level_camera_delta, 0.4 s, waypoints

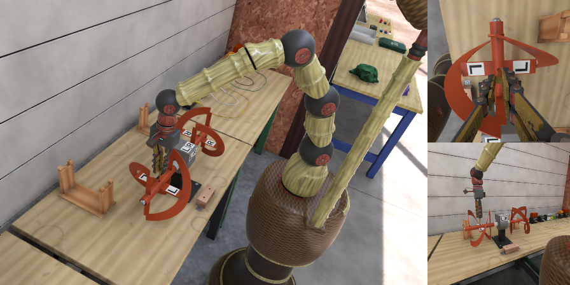R -40 814 873, 0 100 0, -91 0 41, 12. Base. Camera 1059, 11 60 79, 98 -19 0

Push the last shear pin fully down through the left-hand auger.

R500507499500500500488 B500500500
